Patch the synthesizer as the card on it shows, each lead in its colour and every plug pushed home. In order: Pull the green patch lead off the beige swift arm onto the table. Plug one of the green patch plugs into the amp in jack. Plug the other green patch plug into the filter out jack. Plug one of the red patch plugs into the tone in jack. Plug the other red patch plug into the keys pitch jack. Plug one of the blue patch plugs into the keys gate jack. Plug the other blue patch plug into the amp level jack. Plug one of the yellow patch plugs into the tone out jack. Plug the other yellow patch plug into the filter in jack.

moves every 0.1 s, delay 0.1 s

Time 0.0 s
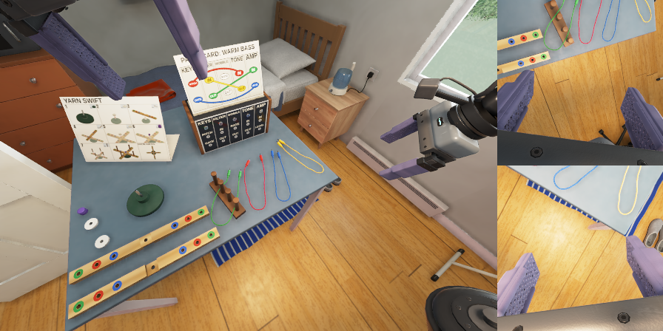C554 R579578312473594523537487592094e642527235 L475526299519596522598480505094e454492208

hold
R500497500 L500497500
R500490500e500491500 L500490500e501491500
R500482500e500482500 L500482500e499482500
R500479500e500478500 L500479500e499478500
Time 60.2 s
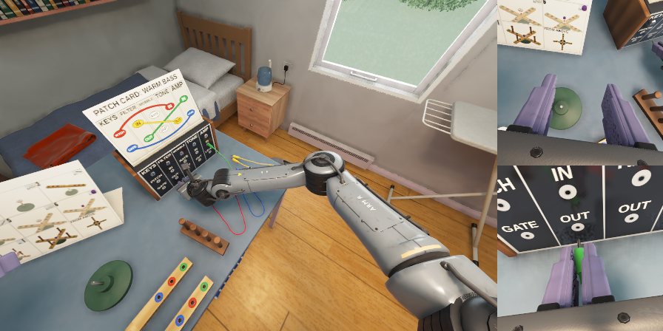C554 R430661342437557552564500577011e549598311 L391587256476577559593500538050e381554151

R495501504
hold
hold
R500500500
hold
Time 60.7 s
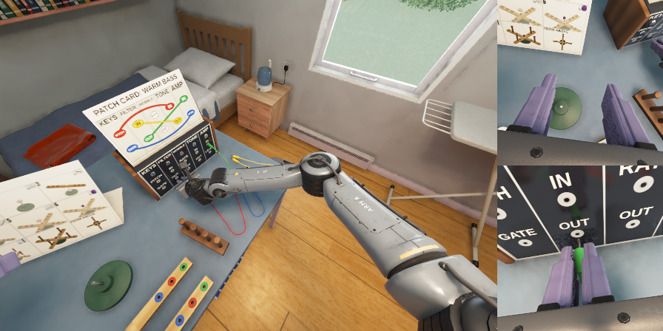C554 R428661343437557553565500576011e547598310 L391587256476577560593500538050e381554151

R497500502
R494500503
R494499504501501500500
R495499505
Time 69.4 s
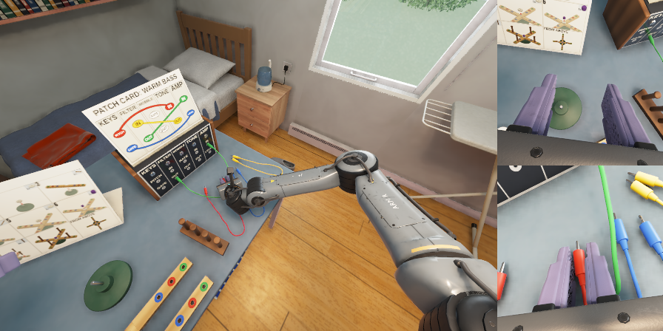C554 R472671351464556574590499543016e572599313 L391587256476577560593500538050e381554151

R500501499
hold
R501502498499500500484
hold
hold
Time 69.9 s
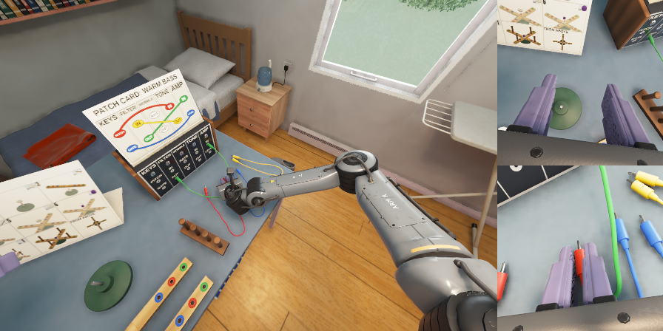C554 R472671351464557574590500543011e572600313 L391587256476577560593500538050e381554151

hold
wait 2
R501502499500500500510
R501502499500500500505
hold
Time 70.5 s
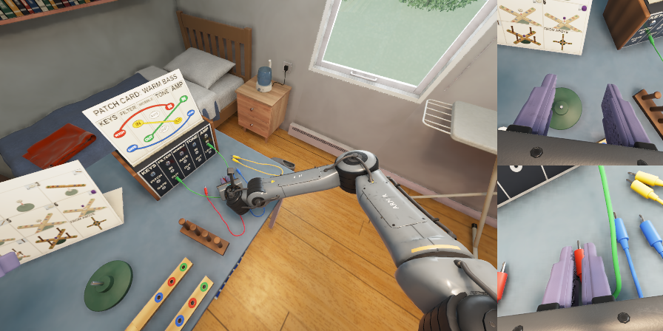C554 R472671350464556575590500543011e572599313 L391587256476577560593500538050e381554151

hold
R498501497
R499501496
hold
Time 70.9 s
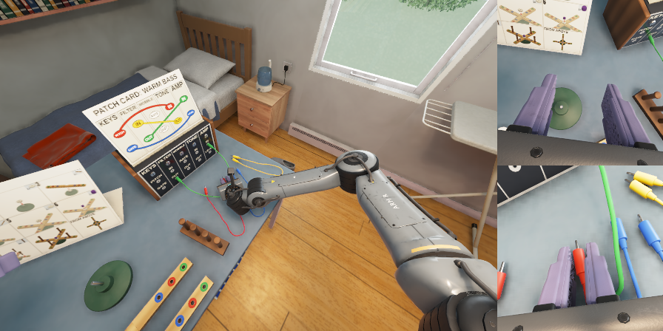C554 R472671350464556575590500543016e573599313 L391587256476577560593500538050e381554151

hold
R500502498499500499484
hold
hold
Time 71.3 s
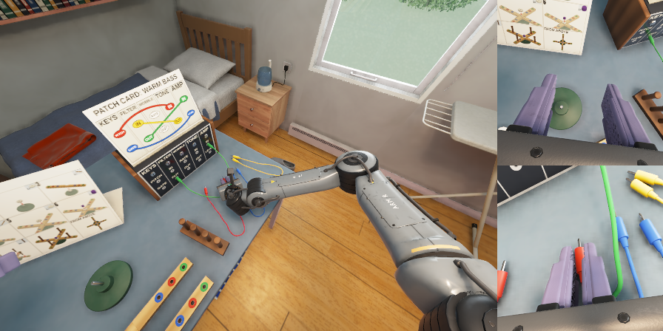C554 R472671350465557575590500543011e572600313 L391587256476577560593500538050e381554151

hold
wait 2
R501496498
R501488498
R501474500
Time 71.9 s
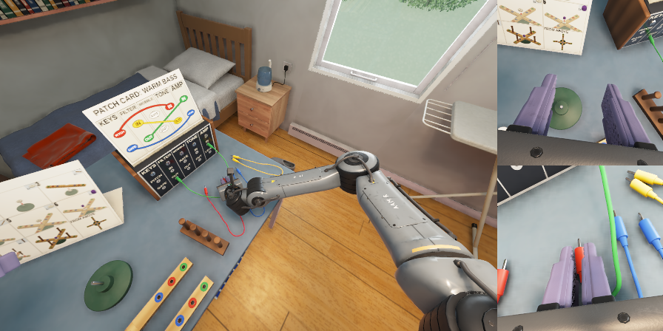C554 R473670349465557574590499543011e573600313 L391587256476577559593500538050e381554151

R501464500
R500457499
R497456501500499500500
R489469509500493500500
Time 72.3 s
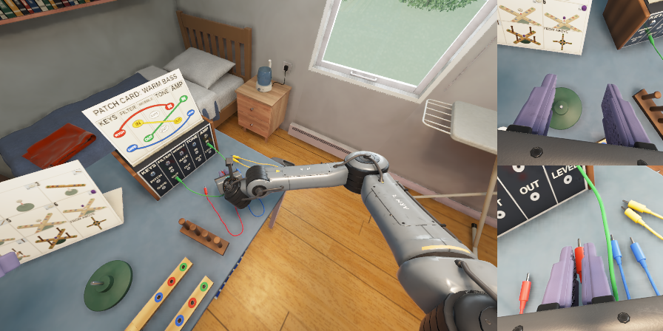C554 R472653349464557574590500544011e577600312 L391587256476577560593500538050e381554151

R480485515500486500500
R477491517500483501500e501478506
R476493517500483501500
R475497519500483501500
